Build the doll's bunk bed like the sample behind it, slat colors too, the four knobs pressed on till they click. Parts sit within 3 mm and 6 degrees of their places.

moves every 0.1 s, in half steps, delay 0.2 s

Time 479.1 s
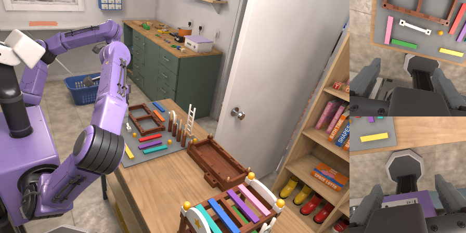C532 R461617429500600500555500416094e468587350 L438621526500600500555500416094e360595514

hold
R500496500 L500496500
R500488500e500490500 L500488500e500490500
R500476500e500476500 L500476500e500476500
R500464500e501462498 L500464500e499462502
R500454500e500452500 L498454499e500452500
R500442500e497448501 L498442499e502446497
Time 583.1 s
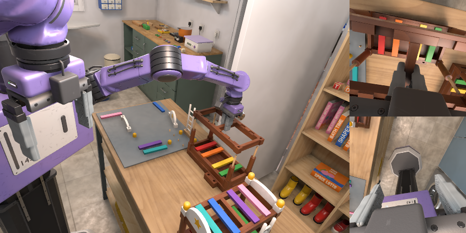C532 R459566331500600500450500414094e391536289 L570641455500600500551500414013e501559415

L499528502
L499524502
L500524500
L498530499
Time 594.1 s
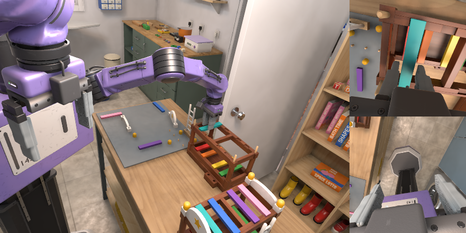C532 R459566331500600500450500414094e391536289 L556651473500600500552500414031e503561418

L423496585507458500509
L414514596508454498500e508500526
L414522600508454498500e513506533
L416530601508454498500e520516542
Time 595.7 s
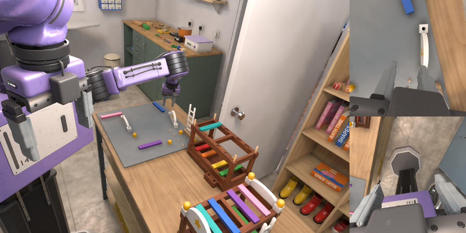C532 R459566331500600500449500414094e391536289 L509667543493598517600506507040e509575456

L468554615508454498500
L471560613510454499500
L474564605510456499500
L480560579508464498500
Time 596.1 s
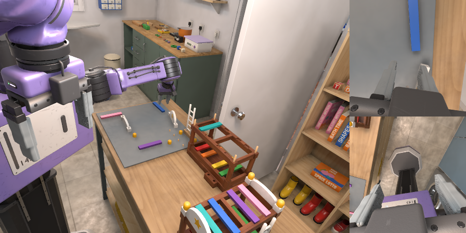C532 R459566331500600500450500414094e391536289 L502676564489597519594504535040e504586475

L489548551506474497500
L499528522504486498500
L502512508
L504502500503498499500
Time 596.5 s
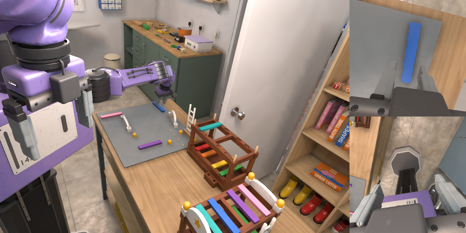C532 R459566331500600500450500414094e391536289 L498687578485597521584501554040e492598490

hold
hold
L500516500
L501530498
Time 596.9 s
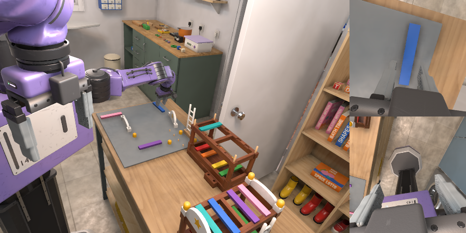C532 R459566331500600500449500414094e391536289 L498687578485596522583500556040e491599491

L501542498
L502540501
L502528501
hold
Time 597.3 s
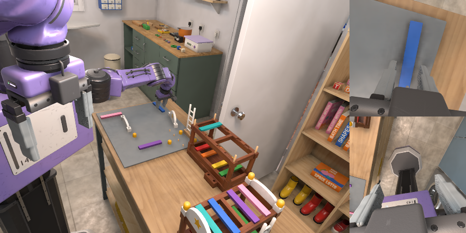C532 R459566331500600500450500414094e391536289 L498693578485596522583500555040e489601493

hold
L500498500500500500472
hold
hold
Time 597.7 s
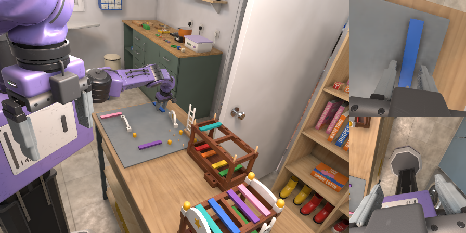C532 R459566331500600500450500414094e391536289 L499695578485596522583500555040e487604494

hold
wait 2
L501492498
L499482497500502500500
L500458496500510500500
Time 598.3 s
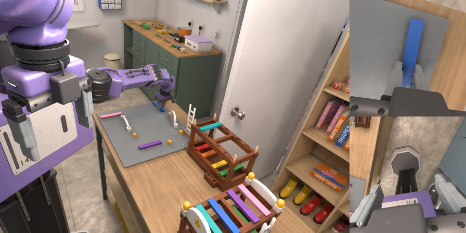C532 R459566331500600500450500414094e391536289 L499695578485596522583500556021e487604494

L502434489500518500500
Re502500501 L508406475500528500500e561438443
L512388459500534500500e567428428
L520382438500538500500e568420410
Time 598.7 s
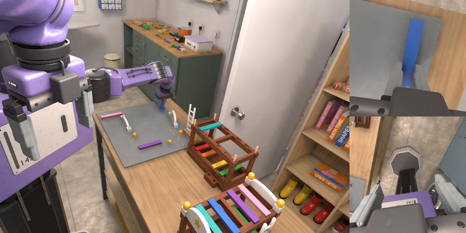C532 R459566331500600500450500414094e391536289 L499687577487597522587500550021e491599491

L523388421500540500500
L527402405500540500500
L531416395499540502500
L536430387499540502500
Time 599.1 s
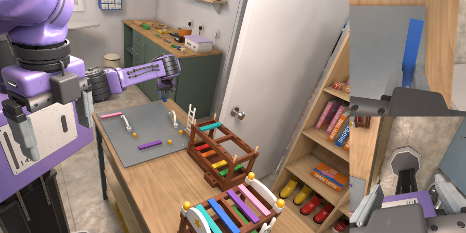C532 R459566331500600500449500414094e391536289 L503667566493596525596499528021e503585476

L539440381498540503500e520440382
L541448378499542502500e511448381
L545454376499542502500e502454381
L550460374499542502500e491456384
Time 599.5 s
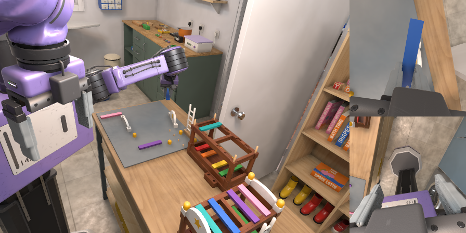C532 R459566331500600500450500414094e391536289 L509654546500596527600499504021e508571457

L554466374498540503500e483462386
L559470375498540503500e478470390
L563474375497540501500e472474393
L570478376497542501500e468480400
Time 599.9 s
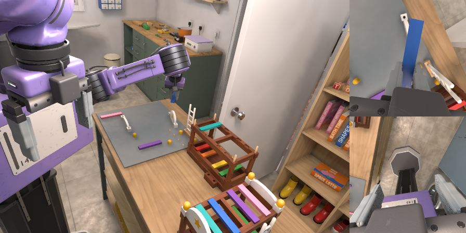C532 R459566331500600500450500414094e391536289 L517646525506596526598500479021e507563435

L571480377499542502500e464486410
L576482380498542503500e465490417
L580484382499542502500e464494426
L582488386499542502500e467498437
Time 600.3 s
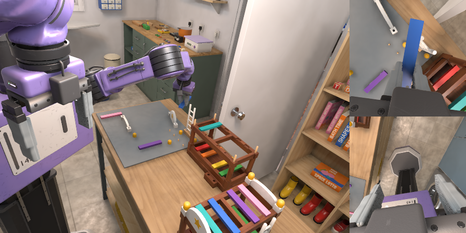C532 R459566331500600500450500414094e391536289 L530642503512596524590500456021e502559417

L586494388499540502500e471502446
L588498389499540502500e477506456
L588506392498540499500e483512465
L587522398498540499500e493518473
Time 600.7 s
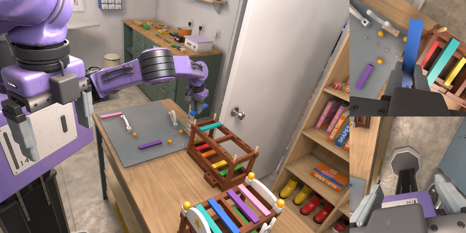C532 R459566331500600500449500414094e391536289 L544639483517596520576501435021e495558405

L579538407498538499500e503524483
L558550432500532500500e511526493
L535552460500524500500e513524498
L514536485
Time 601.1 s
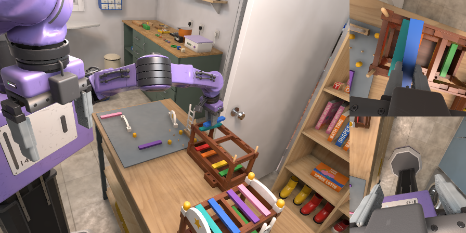C532 R459566331500600500449500414094e391536289 L559643465521597515558500419021e494561400

hold
hold
hold
hold
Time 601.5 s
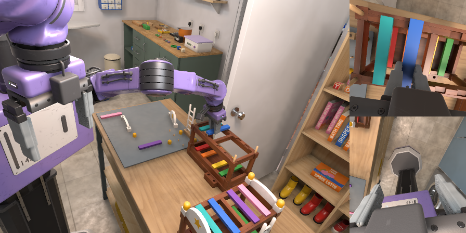C532 R459566331500600500450500414094e391536289 L562649462522597514552500414021e495564399

L500508500500502500500
L500516500
L499520502
L499516502
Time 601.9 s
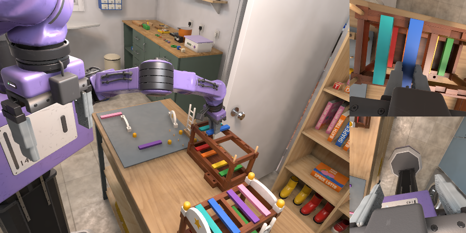C532 R459566331500600500450500414094e391536289 L562650462522597513551500414021e495564399

L500512500
L498510499
L498508499
hold
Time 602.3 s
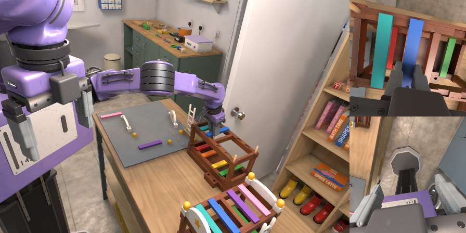C532 R459566331500600500450500414094e391536289 L562653462523596514551500414021e496565400

hold
hold
hold
L500500500500500500510
hold
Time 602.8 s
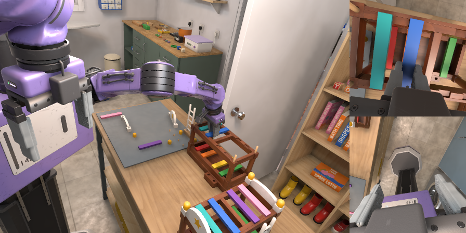C532 R459566331500600500450500414094e391536289 L562653462522597513551500414021e496566400

hold
hold
L500492500
L500476500
L491456499e485482494
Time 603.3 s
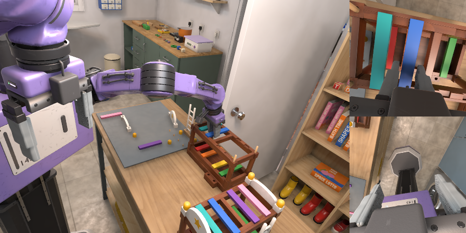C532 R459566331500600500450500414094e391536289 L562654462522597513551500414031e496566400

L476440498498500503500e475470488
L446446494497500505500e464466482
L409472489495500509500
L381508489495500509509e451450485
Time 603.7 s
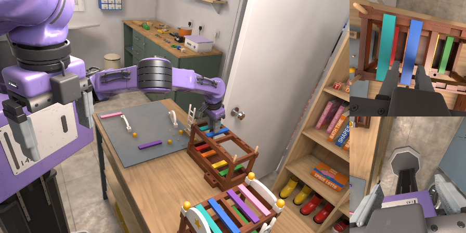C532 R459566331500600500450500414094e391536289 L560646462521597513551500414031e494563399

L370534494495500509500e456438509
L370554501494502510500e467428536
L373564507494502510500e484440548
L378572515494502510500
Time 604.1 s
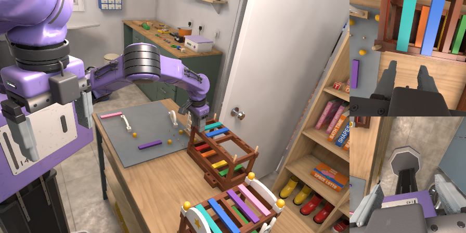C532 R459566330500600500449500414094e391536289 L540647460517598510551500414040e486554396

L383574522494500510500
L387576531494500510500e539500560
L391576541494500510500e553510572
L393578549496502511500e563524583
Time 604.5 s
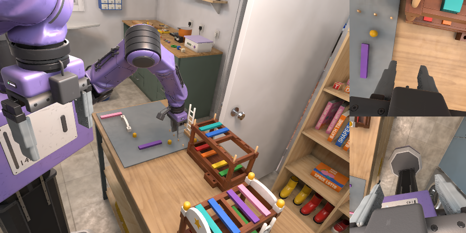C532 R459566331500600500449500414094e391536289 L518660463512599506550500413040e485546405

L398578556496502511500e569538596
L400580560497502510500e572554599
L406580563495500509500e570572603
L419574555496500507500
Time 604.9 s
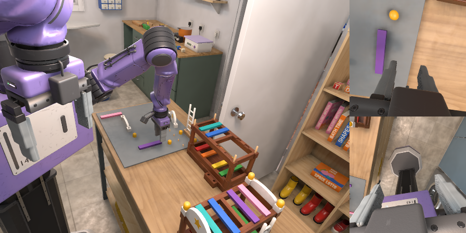C532 R459566331500600500450500414094e391536289 L500673472505600503549500413040e496549420

L442562540496500507500
L468542523
L485522510
hold
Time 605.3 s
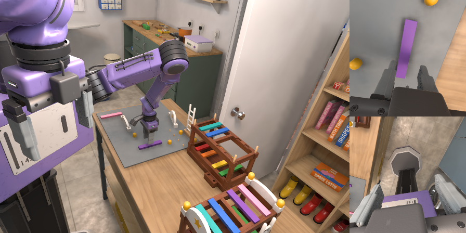C532 R459566331500600500450500414094e391536289 L486686481501600500550499413040e507561437

hold
hold
hold
L500514500
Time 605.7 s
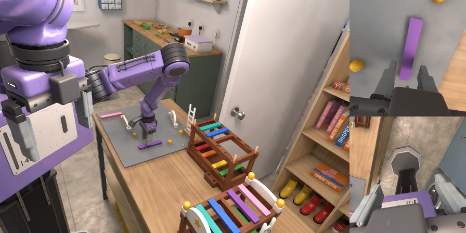C532 R459566331500600500449500414094e391536289 L485688482500600500549500413040e508564440

L500530500502502501500
L500542500
L500542500
L500528500
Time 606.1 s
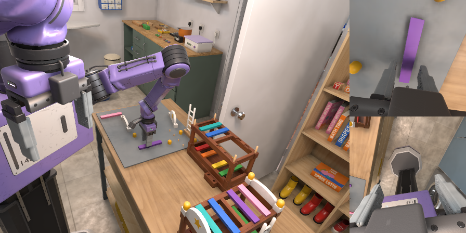C532 R459566331500600500450500414094e391536289 L485691482500600500549500413040e509566441

hold
hold
L500500500500500500472
hold
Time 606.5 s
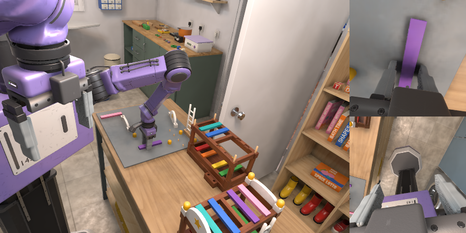C532 R459566331500600500450500414094e391536289 L485696482500600501549501413040e510571443

L500500500
hold
hold
hold
L500492500
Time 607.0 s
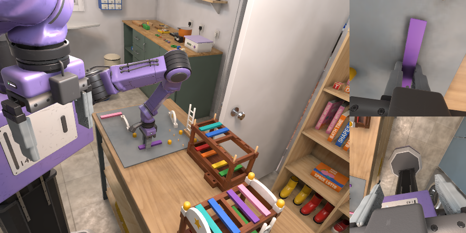C532 R459566331500600500450500414094e391536289 L485696482500600501549501413021e510571443

L501480498
L506458494
L514436487
L529412473e461418436
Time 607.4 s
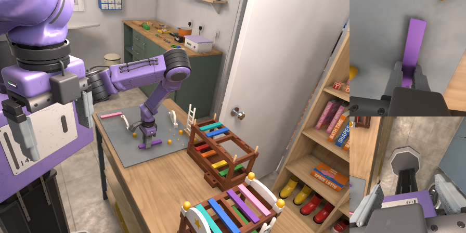C532 R459566331500600500450500414094e391536289 L485694482500600500549501413021e510570442

L546398460498498499500e446410411
L562396446
L570400439
L578406437e422448388
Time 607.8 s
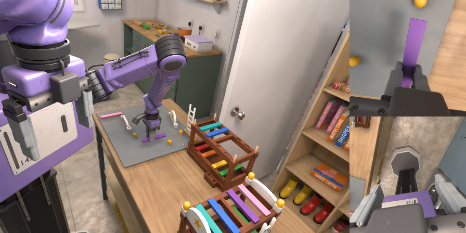C532 R459566331500600500449500414094e391536289 L491678477500600500549500413021e504557432

L583412437e425468394
L590416437e431482407
L592418438e440488428
L599420442e449482456
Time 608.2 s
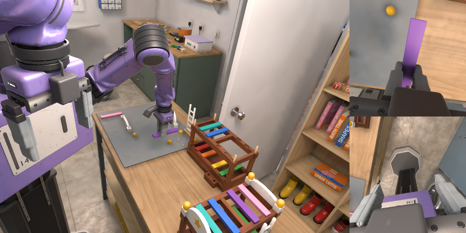C532 R459566331500600500450500414094e391536289 L505662466500600500549500413021e490546413

L600424447500498500500e458472492
L604426452e472472512
L608428457
L613432464
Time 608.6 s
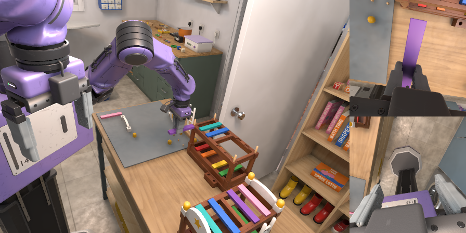C532 R459566330500600500450500414094e391536289 L522648456500600501550501413021e480543403

L619438467
L623448472e542520520
L627460477e555530525
L628486482e569544533
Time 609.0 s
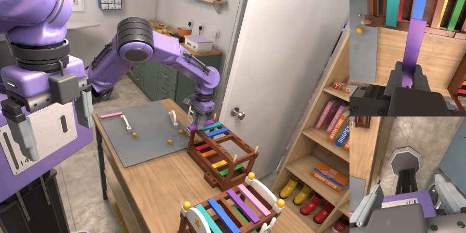C532 R459566331500600500450500414094e391536289 L542636449500600500550501413021e480542406

L625516487499498497500e575556539
L603558490e575568534
L575590495e565572524
L541594496
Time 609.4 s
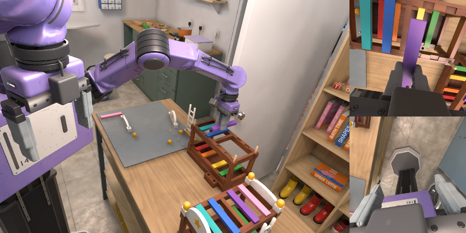C532 R459566331500600500450500414094e391536289 L565634445499600500551501414021e492549411

L520576498
L505542499
hold
L497504501500500500500
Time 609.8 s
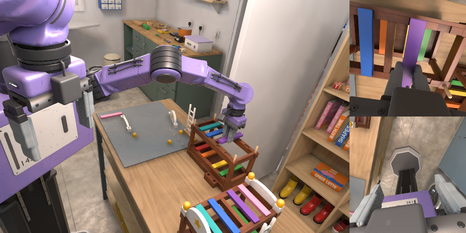C532 R459566331500600500450500414094e391536289 L573649445500600500551500414021e501560414

hold
hold
L500510500
L499516502
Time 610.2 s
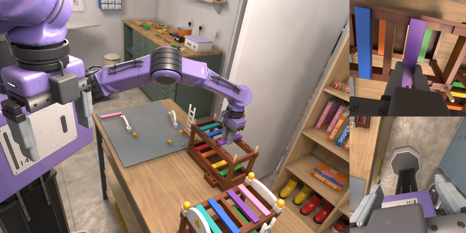C532 R459566331500600500450500414094e391536289 L572650445500600500551500414021e502561414

L499520502
L500516500
L500512500
L500510500
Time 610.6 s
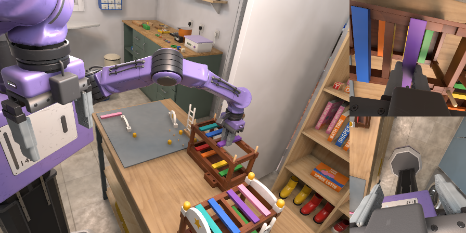C532 R459566331500600500450500414094e391536289 L572653445500600500551500414021e502562415

L500506500
hold
hold
hold
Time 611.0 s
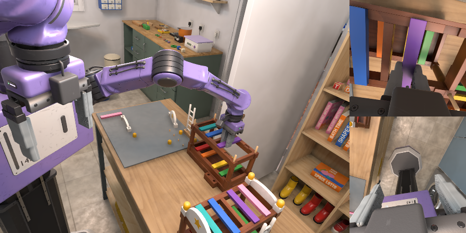C532 R459566331500600500450500414094e391536289 L572654445500600500551500414021e503563415

L500500500500500500510
hold
hold
hold
L500492500
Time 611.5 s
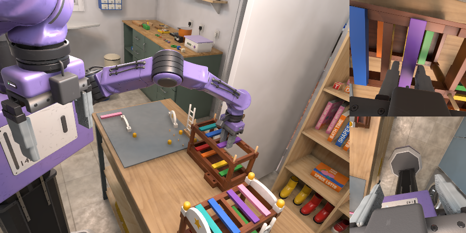C532 R459566331500600500450500414094e391536289 L572654445500600500551500414031e503563415

L500478500
L486464501
L461460500e470462480
L426470503e456452468
L396484509e446446462
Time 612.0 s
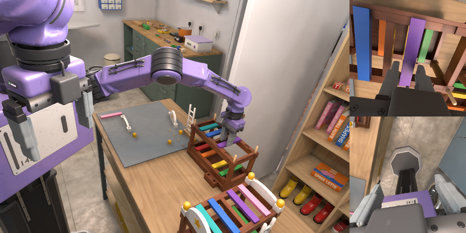C532 R459566331500600500450500414094e391536289 L571650445500600500551500414031e502561415

L377498517499500502509e443446467
L370508529e447452476
L375514541e458460489
L380520555e468466503
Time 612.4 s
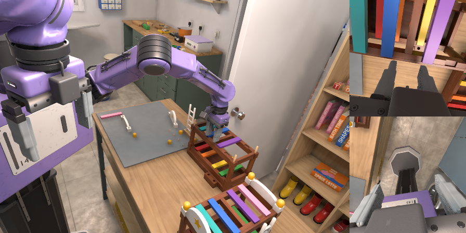C532 R459566330500600500449500414094e391536289 L553648447501600500551500414040e493552409

L386522565e481470517
L391524573e492476530
L395524578e500478539
L398526584e509482552
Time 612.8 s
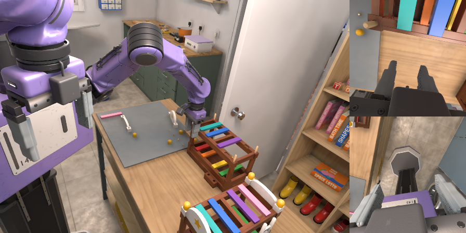C532 R459566331500600500450500414094e391536289 L532651457500600499551499414040e487545409

L400528588502502501500e515486562
L404530590e518490573
L404530590e519494583
L404530590e518496592
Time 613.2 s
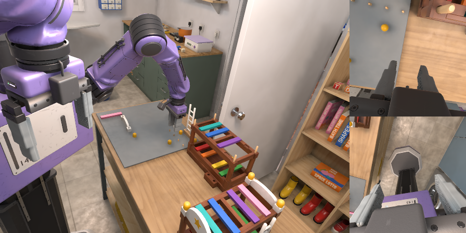C532 R459566331500600500449500414094e391536289 L514656472500600499550499414040e487541417

L405528588e515500597
L405530588e511504604
L403530587e505510607
L401532586e497514612
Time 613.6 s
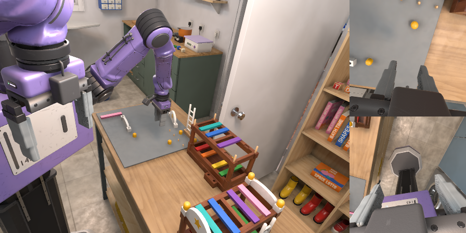C532 R459566331500600500449500414094e391536289 L498661487500600499550499413040e490540433

L400532585e491518611
L398532584e486524612
L397532581e482530607
L396532580e480536602
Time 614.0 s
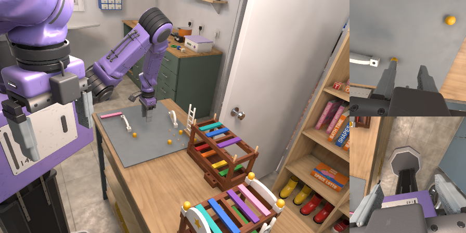C532 R459566331500600500450500414094e391536289 L480666502500600499550499413040e490542453

L394532579e490552593
L394532579e502568584
L395534578e502578580
L396534576e491580580
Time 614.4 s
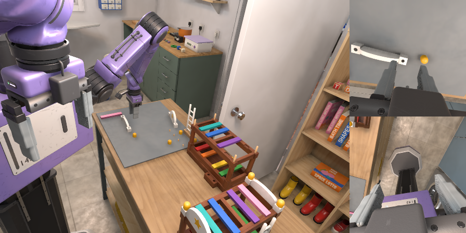C532 R459566331500600500450500414094e391536289 L462672516500600499550499413040e487548472

L394536575e487590578
L392536574e479594576
L392538571502502501500e476604569
L395540569e468608563
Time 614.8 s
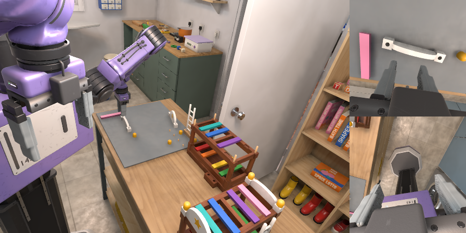C532 R459566331500600500449500414094e391536289 L443678529500600499550499414040e486562486

L409540561e463598552
L432536546
L461526528
L481514512
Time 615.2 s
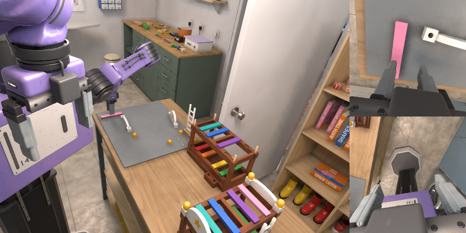C532 R459566331500600500450500414094e391536289 L425685541500600499549500413040e481581498

L495504504
hold
hold
hold
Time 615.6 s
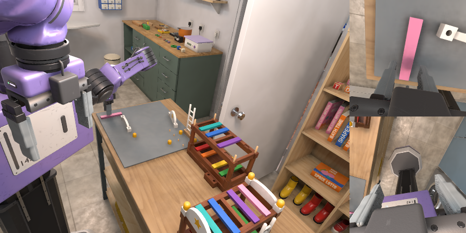C532 R459566331500600500450500414094e391536289 L422688543500600500549500413040e478587501

L500516500
L500530500501500498500
L500542500
L499540502
